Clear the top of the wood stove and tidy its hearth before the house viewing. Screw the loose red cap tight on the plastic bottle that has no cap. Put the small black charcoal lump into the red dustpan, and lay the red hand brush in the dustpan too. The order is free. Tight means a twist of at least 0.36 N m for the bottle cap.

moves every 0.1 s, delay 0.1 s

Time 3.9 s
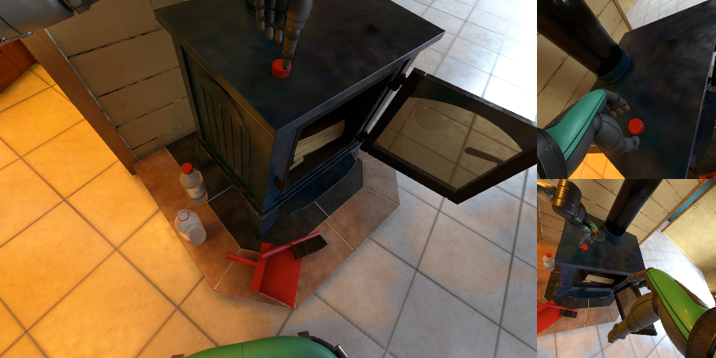C560 R572513296500600501487499599096t515488623i521606624m504606625r487607622l472604602e629520235 L513562349500600500500500400052t515487624i521420626m504420625r488418622l473417609e441529279

L499519501e499505499
L499511501
hold
L500501499
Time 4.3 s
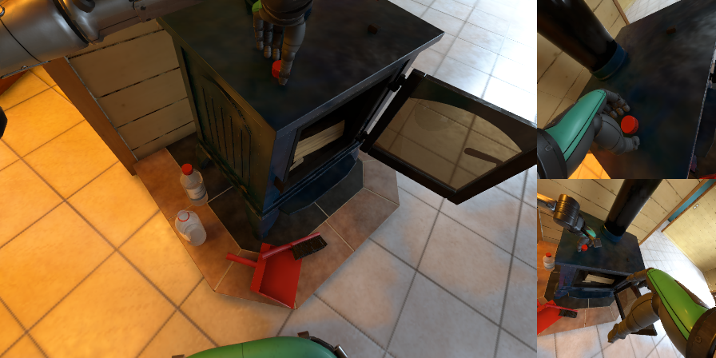C560 R572513297500600501487499599096t515488623i521606624m504606625r487607622l472604602e629520235 L513570350500600500500500400052t515487624i521420626m504420625r488418622l473417609e441532279

hold
hold
L501499499t500495500i500505500m500505500r500505500l500505500
hold
Li500505500m500505500r500505500l500505500
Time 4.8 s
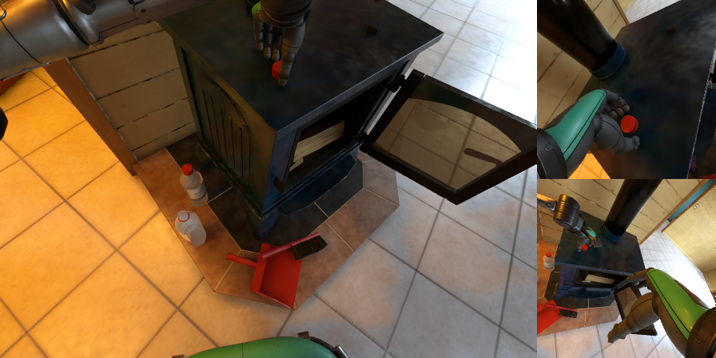C560 R572513297500600501487499599096t515488623i521606624m504606625r487607622l472604602e629521235 L513570350500600500500500400051t515486624i521420626m504420625r488419622l473418609e441532279

Lt500496500i500506500m500505500r500505500l500505500
Li500506500m500505500r500505500l500505500
Lt500497500i500506500m500505500r500505500l500505500
Lt500497500i500506500m500505500r500505500l500505500
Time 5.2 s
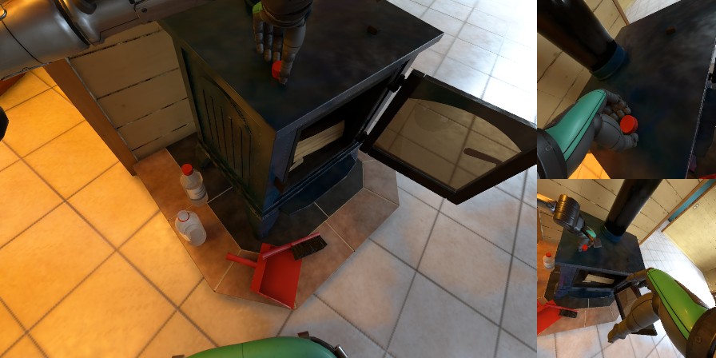C560 R572513297500600501487499599096t515488623i521606624m504606625r487607622l472604602e629521235 L513570350500600500500500400038t515481624i521428626m504428625r488426622l473425609e441532279

Lt500497500i500506500m500505500r500505500l500505500
Lt500496500i500506500m500505500r500505500l500505500
Lt500496500i500506499m500505500r500505500l500505500
Lt500501500i500501499m500505500r500505500l500505500
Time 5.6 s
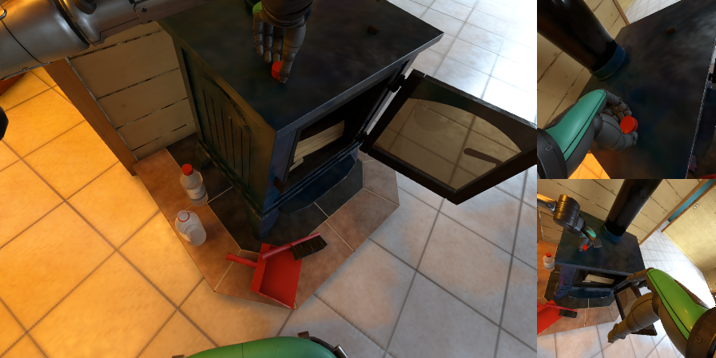C560 R572513297500600501487499599096t515488623i521606624m504606625r487607622l472604602e629521235 L513570350500600500500500400029t515479624i521434626m504434625r488432622l472431609e441532279

Lt500493499i500505499m500501500r500507500l500506500
Lt502477494i499512496m500504498
Lt503465488i499518494m500506496
Lt502473492i499515495m500507497
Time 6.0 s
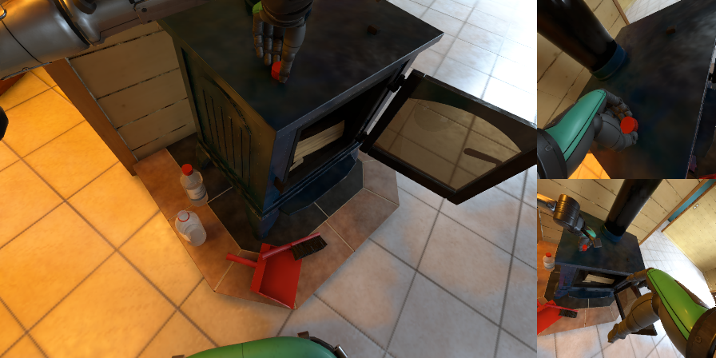C560 R572513297500600501487499599096t515488623i521606624m504606625r487607622l472604602e629521235 L513570350500600500500500400027t515477624i521436626m504435626r488440622l472438609e441532279

Lt502474492i499517495m501509497r500502500l500502500
Lt502476493m501510497
Lr500501500
hold
hold
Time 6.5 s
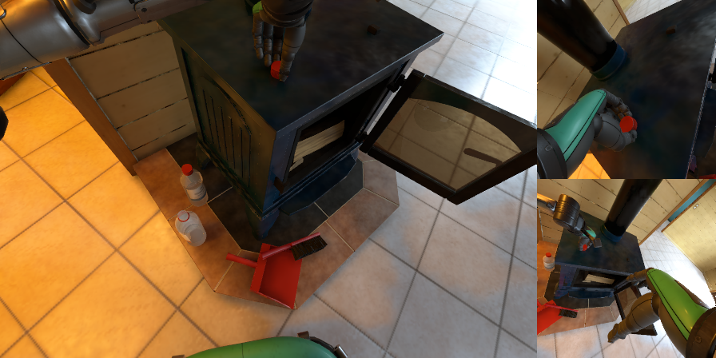C560 R572513297500600501487499599096t515488623i521606624m504606625r487607622l472604602e629521235 L513570350500600500500500400025t515475624i520436626m504434626r488442622l472440609e441532279

hold
R499500500
R499500500500499500500
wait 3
R499499500
Re500499500
R496502500e499497500 L500495499
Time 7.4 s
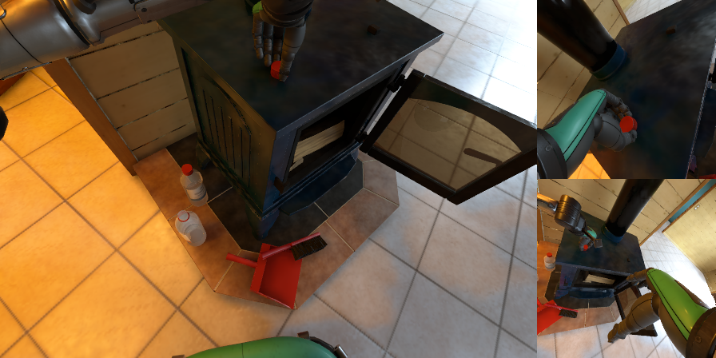C560 R571513297500600501486499599096t515488623i521606624m504606625r487607622l472604602e629520235 L513570350500600500500500400025t515475624i520436626m504434626r488442622l472440609e441532279

R489509502497502500500e499491499 L499485499
R479517504495503500500e497451467 L493478495500497500500e500492500
R469526506492504500500e490432463 L479480485500493501500e481495499
R463534508490507501500 L466488475500488501500t503473491i500517494m500510496e468498497
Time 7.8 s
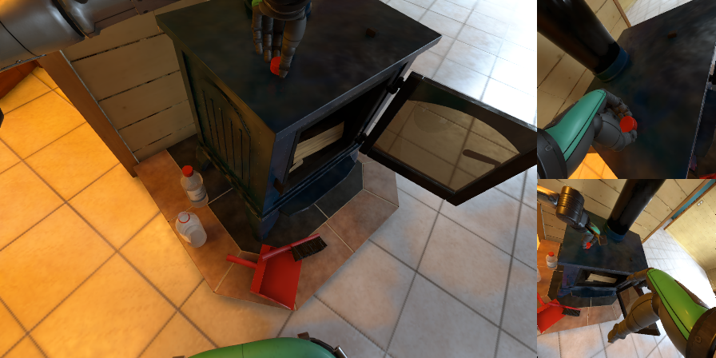C560 R567517298501600497486503599096t515488623i521606624m504606625r487607622l472604602e628517235 L512566350500600500501500400025t515475624i520436626m504434626r488442622l472440609e440531279

R460543509487511504500 L458497470501485502500t503469489i500519492m500511495e462501493
R458542507488509505500 L456502468501484502500t504466487i499521492m501512495e462503490
R461544506488506508500 L455508467500484502500t504464486i498521492e463506488
R466546505487506511500 L454511467500484501500m501512495e464508486
